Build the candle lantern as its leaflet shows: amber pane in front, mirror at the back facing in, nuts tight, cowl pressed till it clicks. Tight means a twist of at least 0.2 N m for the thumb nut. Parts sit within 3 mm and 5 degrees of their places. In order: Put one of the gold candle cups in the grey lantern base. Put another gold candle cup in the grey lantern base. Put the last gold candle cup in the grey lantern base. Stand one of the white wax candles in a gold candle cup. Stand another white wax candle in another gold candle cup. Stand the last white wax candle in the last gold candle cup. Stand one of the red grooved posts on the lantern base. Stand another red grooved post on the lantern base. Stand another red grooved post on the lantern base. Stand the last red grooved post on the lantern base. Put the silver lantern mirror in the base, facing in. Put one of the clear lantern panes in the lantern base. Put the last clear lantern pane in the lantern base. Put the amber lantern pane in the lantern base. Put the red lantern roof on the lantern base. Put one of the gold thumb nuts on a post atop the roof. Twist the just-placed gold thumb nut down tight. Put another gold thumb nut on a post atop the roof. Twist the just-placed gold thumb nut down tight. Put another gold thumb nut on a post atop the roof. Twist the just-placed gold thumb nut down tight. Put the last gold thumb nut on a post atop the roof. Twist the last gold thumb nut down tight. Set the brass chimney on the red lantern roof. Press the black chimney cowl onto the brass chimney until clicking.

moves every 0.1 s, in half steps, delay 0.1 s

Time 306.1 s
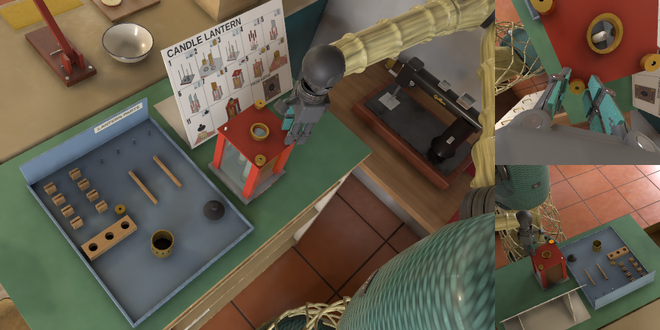C558 R562715405500600500476500597033e670643457

R498498500500400500500
R500500500500398500500
R500500498500398500500e501508502
R500500498500400500500
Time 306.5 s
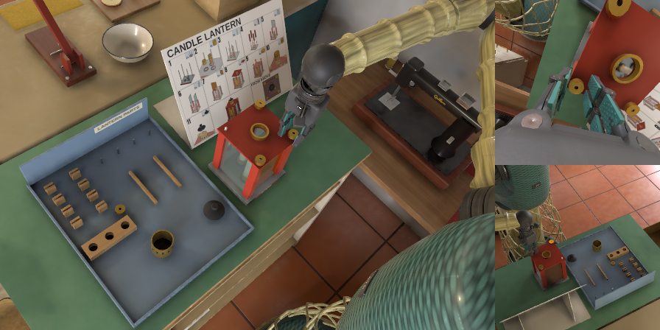C558 R562715405500600500410501544033e669644457

R500500500500400500500
R500500500500398500500e500504500
R499498498500400500500
R499500498500400500500e500508502
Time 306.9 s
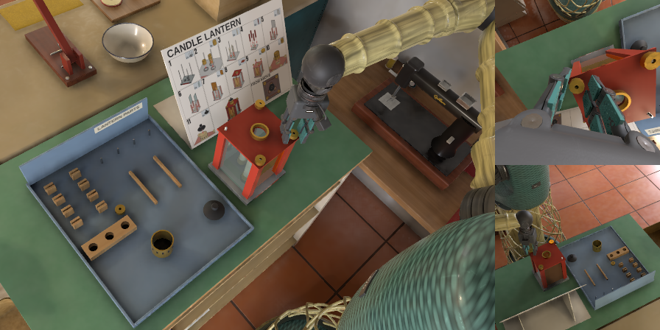C558 R562715405501600500403501477033e669645457

R500500500500398500500
R500500500500400500500
R498498500500400502500e502506500
R499500498500412500500
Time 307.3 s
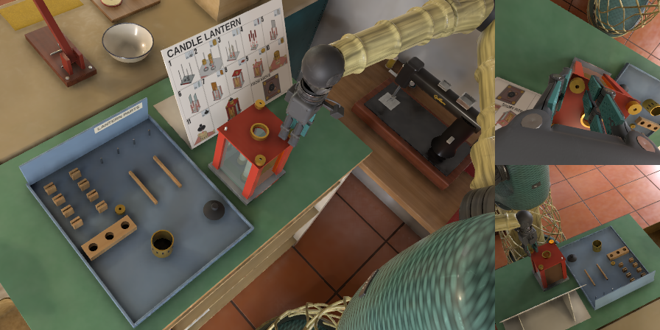C558 R562715405501600500446500416033e669645457

R500500498500450500500
hold
R500498498500498500500
hold
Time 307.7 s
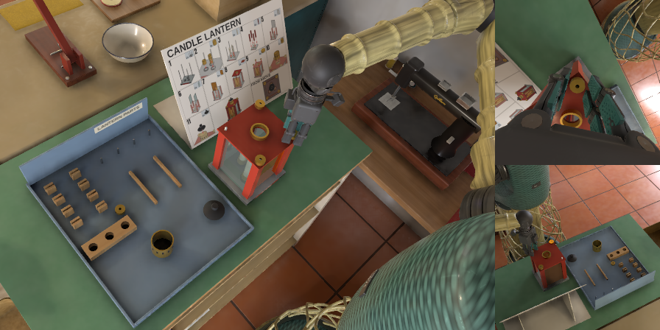C558 R562715404500600500485500401033e670646457

R498500500
hold
R500500500500502500485
R500500498500532500500
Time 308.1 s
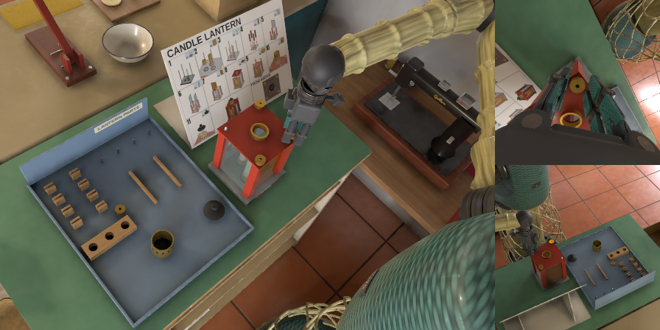C558 R562715405500600500485500401033e670646457

R500500498500572500500
R499498498500594500500e500502500
R497498497500602500500
R497498497500602500496
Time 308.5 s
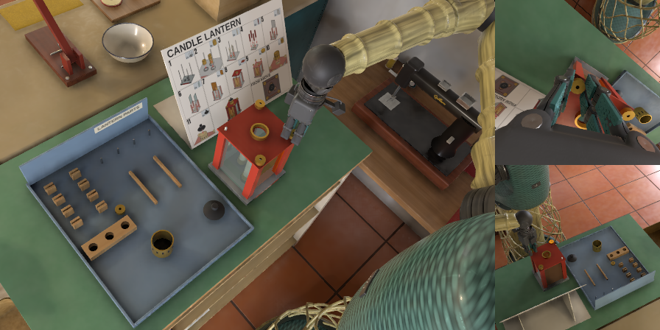C558 R563715405501600499435500424021e670646457

R497498497502602500500e498494500
R497498497502602500500
R497498497500602500500e500496500
R497498497500600500500
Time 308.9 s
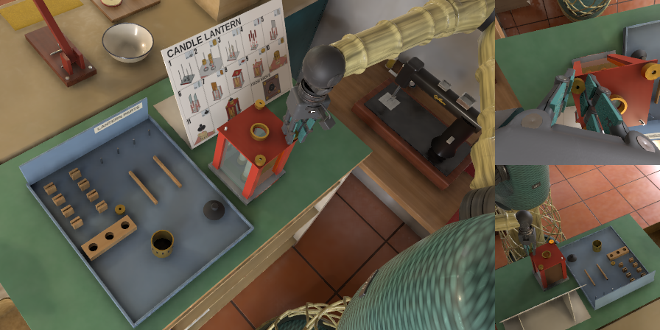C558 R563715405501600500402501483021e670645457

R497498497500600500500e500502502
R497498497500602500500
R497498497500602502500
R497498497500602502500e500498498
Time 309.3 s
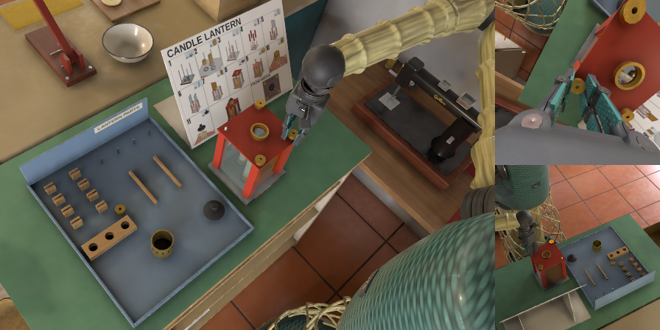C558 R563715405501600500423501564021e670644457

R497498497500602500500
R497498497500600500500
R496498499500600500500e500498500
R496498499500602500500
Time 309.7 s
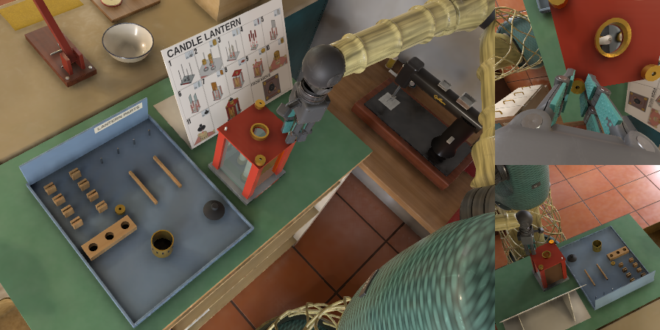C558 R563715405501600500481500598021e669643457

R496498499501602502500
R496498499501600502500e500496498
R496498499500602500500
R496498499500602500500e496498499
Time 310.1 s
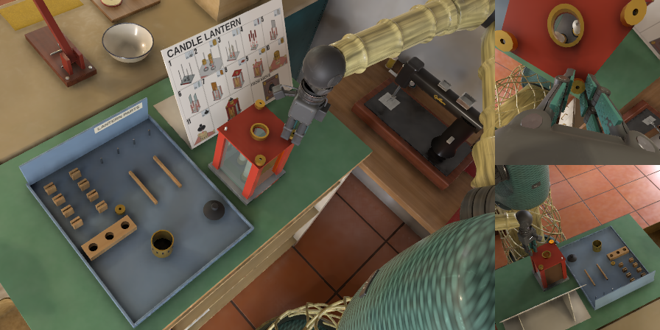C558 R563715405500600500555500584021e670642457

R496498499500602500500
R496498499500602502500e500498498
R496498499502600500500
R496498499502602500500e500500502
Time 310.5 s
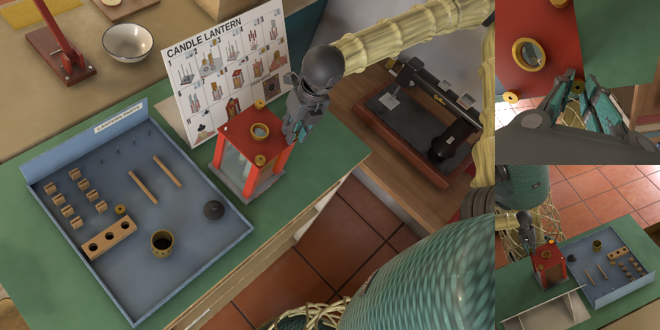C558 R563715405501600500598499521021e669641456

R496498499500564502512
R496498499500480502500
R496498499500420500500
R499500498500400500500e500504500
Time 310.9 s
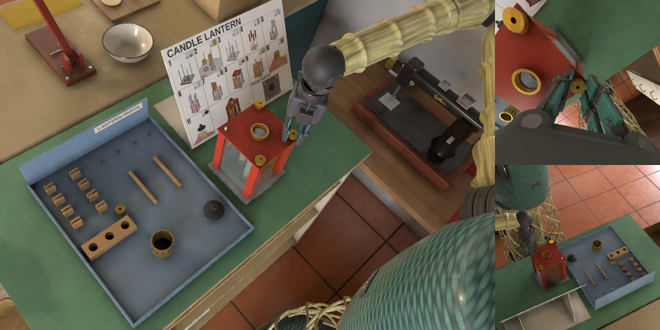C558 R562715405500600500599500486032e669641457

R500500498500398500500
R502498499500400500500e502508500
R500498500500400500500
R498500500500400500500
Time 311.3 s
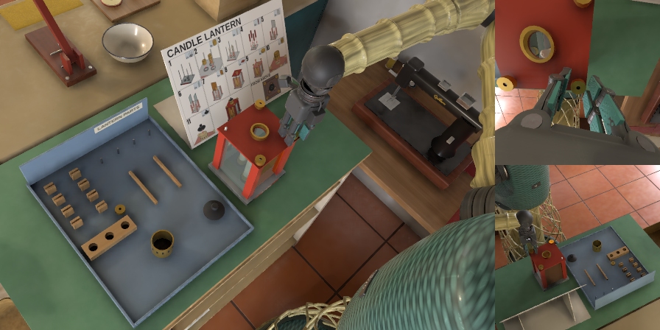C558 R562715405501600500581500559033e669642457

R499500498500398500500e500508502
R500500498500398500500
R500500500500400500500
R500500500500400500500e500504500
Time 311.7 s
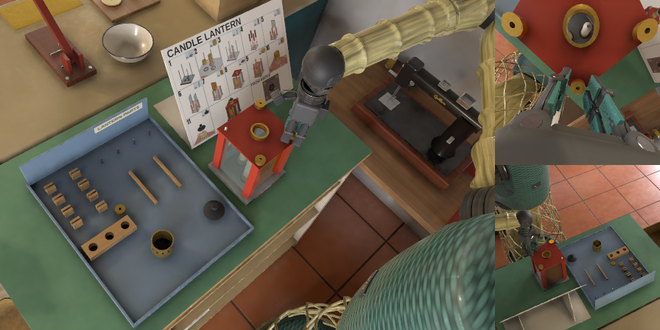C558 R562715404500600500516500599033e669643457

R499500498500398500500
R499500498500398500500
R500498498500400500500e500504500
R500498500500400500500
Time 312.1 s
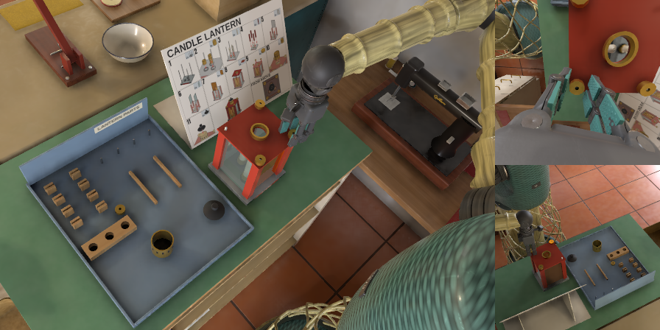C558 R562715404500600500442500582033e669643457

R500500500500400500500e500506500
R499500498500400500500
R500500498500400500500e500510502
R500498498500398500500
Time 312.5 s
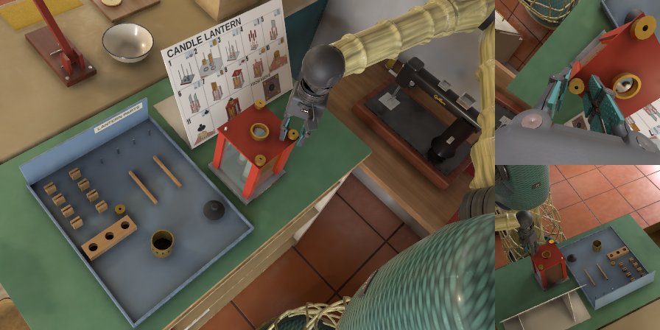C558 R562715405500600500402500518033e669644457

R500500500500398500500
R498500500500400500500e500502500
R498500500500400500500
R500500498500398500500e502506500
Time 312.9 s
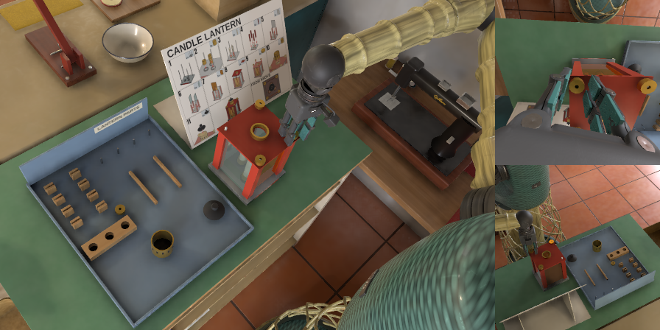C558 R562715405500600500417500444033e669645457

R500498498500398500500
R500500500500410500500
R498500500500448500500e500508502
R499500498500484500500
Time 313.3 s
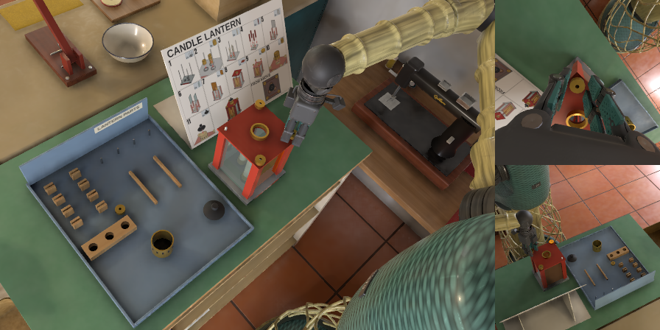C558 R562715405500600500478500403033e670645457

hold
hold
R500498498500544500485
R500498500500586500500
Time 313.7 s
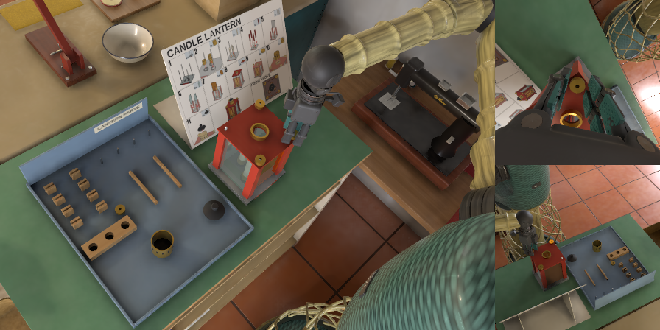C558 R562715404500600500485500401033e669647457

R500500500500600500500e500494498
R499500498500600500500
R497500497500602500500e496498499
R497500497502602500495
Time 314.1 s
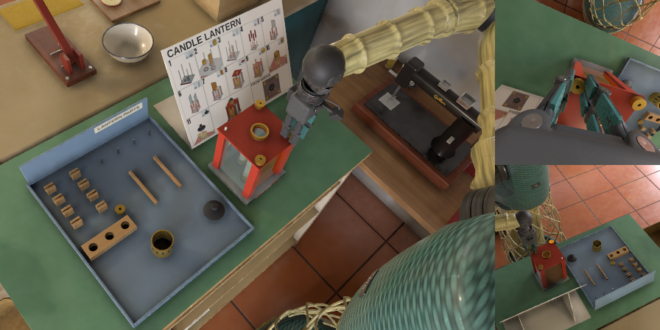C558 R563715405501600500424500435022e670645457

R497500497502600500500e498500501
R497500497500600500500
R497500497500602502500
R497500497500600502500e502496499
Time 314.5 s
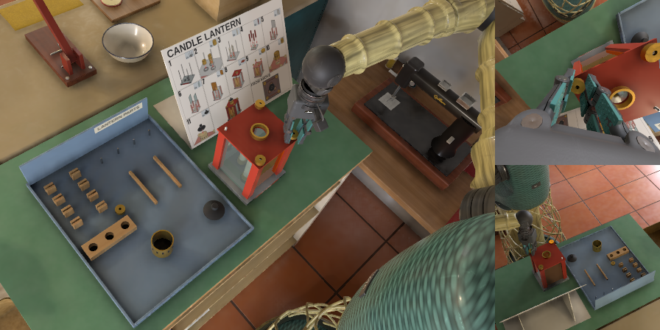C558 R563715405501600500400501507021e669645457

R497500497500600500500
R497500497500602500500e500504502
R497500497500602500500
R496500499500600502500
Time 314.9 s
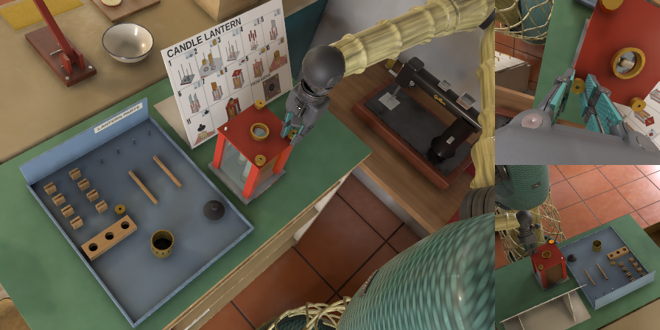C558 R563715405501600500442501581021e669644457

R496500499500600502500e502496499
R496500499500602500500
R496500499500602500500e498498500
R496500499500602500500
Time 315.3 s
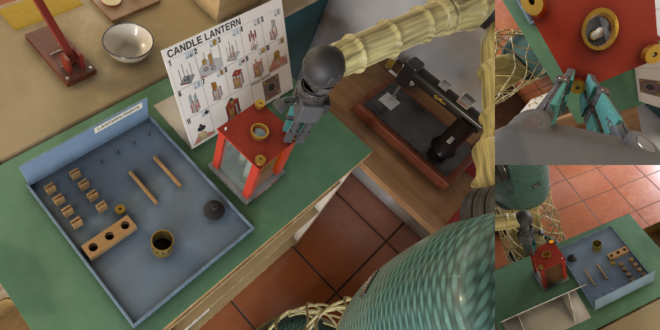C558 R563715405501600500505500600021e669643457

R496500499502600500500e500496500
R496500499502600500500
R496500499500602500500e500496500
R496500499500602502500
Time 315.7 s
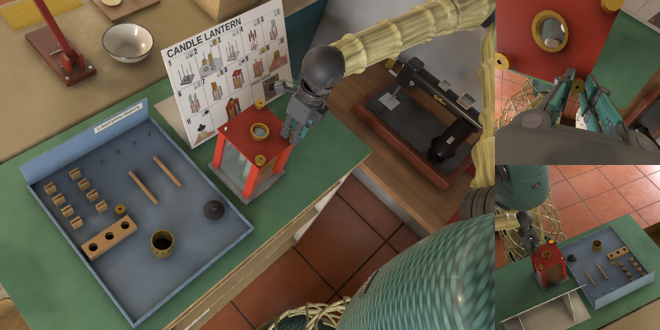C558 R563715405501600500574499567021e669642456

R496500499501600502500e500500500
R496500499502600500500
R496500499500598500512
R496498499500540502500e502500499
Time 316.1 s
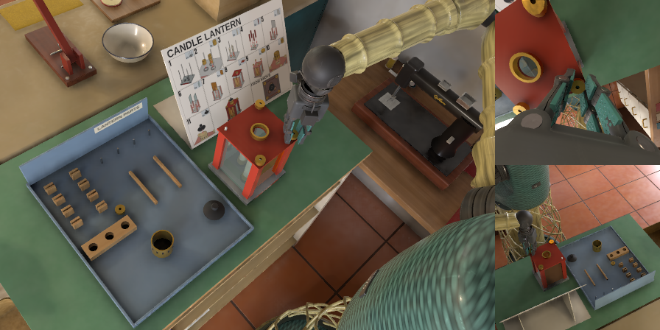C558 R563715405501600500599499487022e669640456

R499498498500460500500
R500500498500414500500e501510502
R500500500500402500500
R500500500500402500500
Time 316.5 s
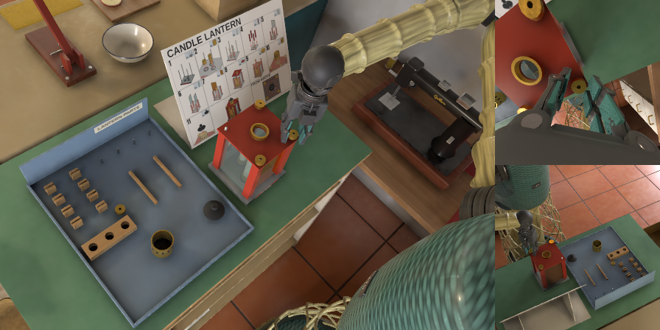C558 R562715404500600500600500509033e669641457

R500500498500404500500e502506500
R500498498500404500500
R500500500500402500500
R498500500500402500500e500508502
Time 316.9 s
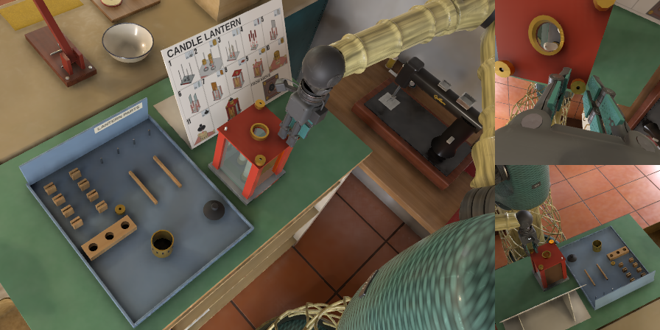C558 R562715404500600500567500574033e670642457

R499500498500402500500
R500500498500402500500
R500498498500404500500e500504500
R499498498500402500500
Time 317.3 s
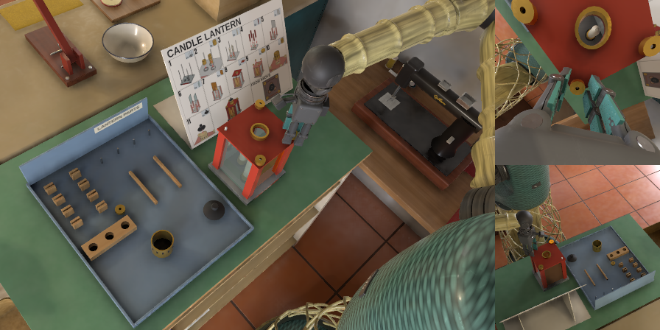C558 R562715405500600500498500600033e670643457

R498500500500402500500
R500500500500404500500e500504500
R500500498500404500500
R500500498500402500500e500508502
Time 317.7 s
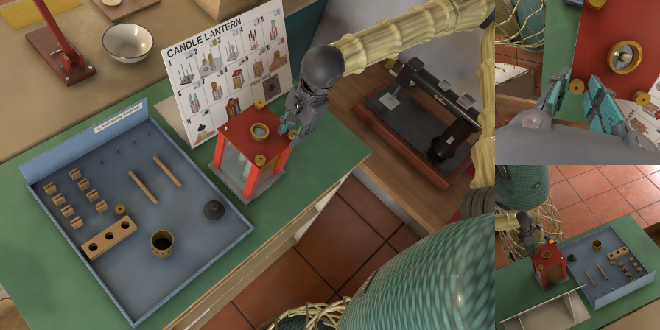C558 R562715405501600500430501571033e670644457

R498500500500402500500
R498500500500404500500
R500498500500402500500e502506500
R500498498500402500500
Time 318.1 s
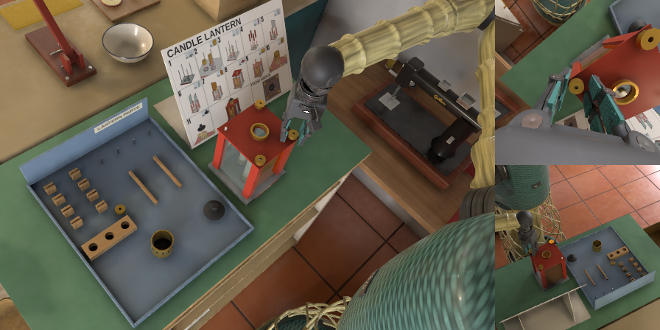C558 R562715405501600500400501505033e669644457

R500500498500404500500
R498500500500404500500e501506502
R498500500500432500500
R500500498500472500500
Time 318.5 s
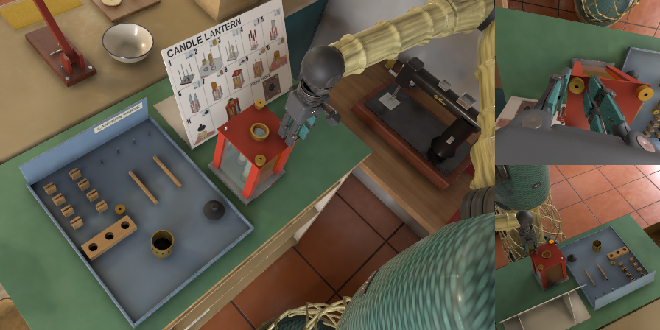C558 R562715405501600500428500431033e669646457

hold
hold
R498500500500540500485
R500500500500578500500
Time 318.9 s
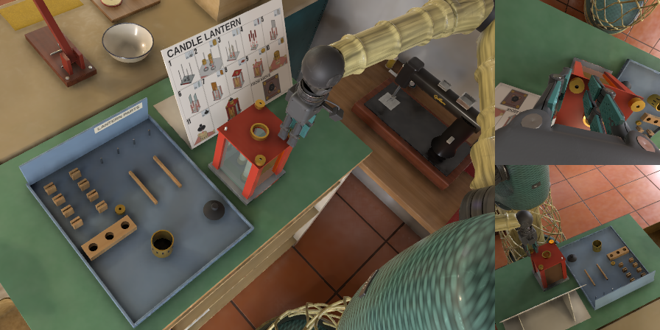C558 R562715404501600500433500426033e669646457

R500500498500590500500e502502500
R499498498500590502500
R497500497500590500500
R497500497500590500496
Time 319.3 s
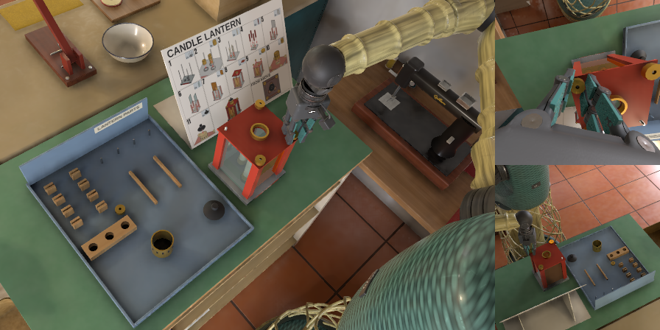C558 R563715405500600499402500481022e670645457

R497500497500590500500e498500500
R497500497500588500500
R497498497500578500500
R497498497502566500500e500502502
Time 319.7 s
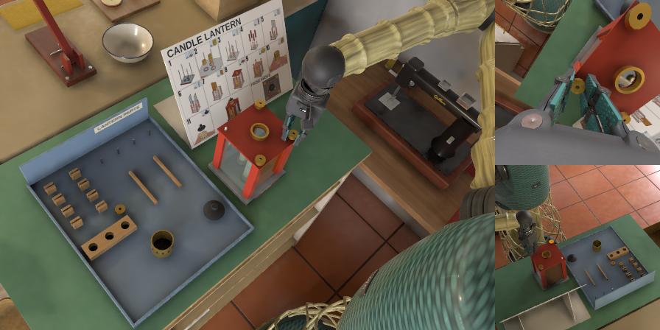C558 R563715405501600500412501548021e670644457

R497498497502560500500
R496498499500558502500
R496498499500558502500
R496498499500558500500
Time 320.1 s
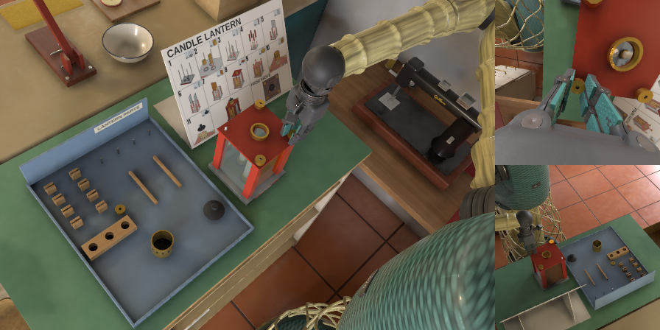C558 R563715405501600500445500583021e669644457

R496498499500558500500
R496498499500558502500e500500498
R496498499500558502500
R496498499500558500500
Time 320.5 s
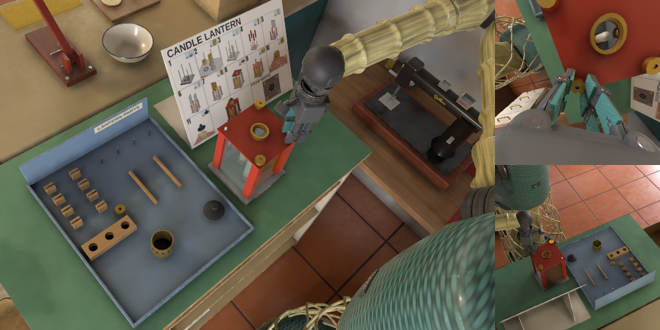C558 R563715405501600500487500599021e670643457

R496498499500558500500e498498500
R496498499502556500500
R497498497501542502500
R496498499500528502500
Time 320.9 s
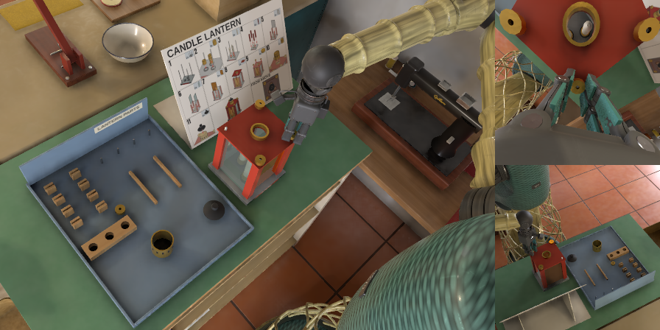C558 R563715405501600500530500595021e669642457

R499500498500494500505
hold
hold
hold
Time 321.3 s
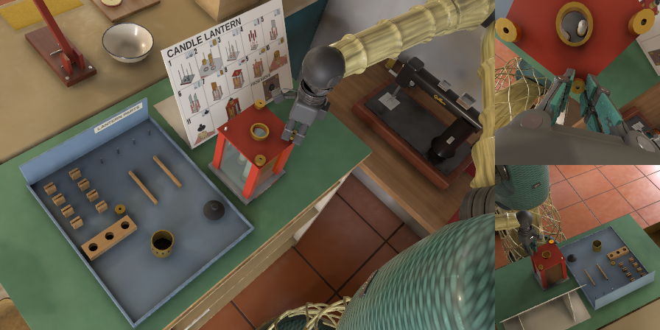C558 R563715405501600500534499594021e669642457

hold
R498500500500498500490
hold
R498500500500502500500
R498500500500512500500
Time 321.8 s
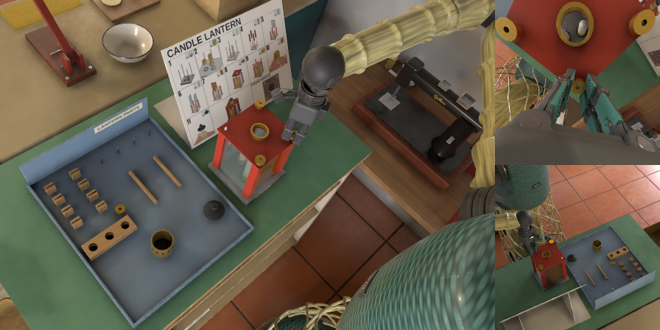C558 R563715405501600500534499594021e669642457

R498500500500522500500
R498500500500528500500
R498500500500526500500
R499500498500516500500
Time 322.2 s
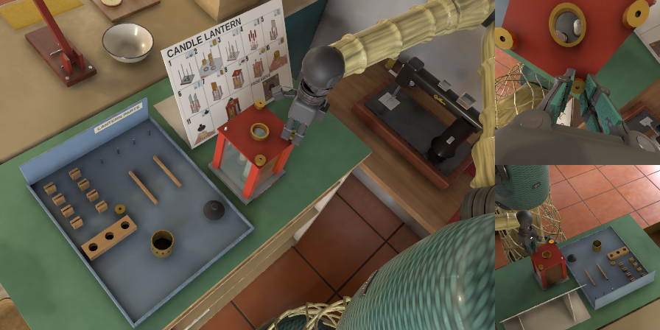C558 R563715405501600500548499588021e669641456

Re500508502
hold
hold
R498500500500500500514
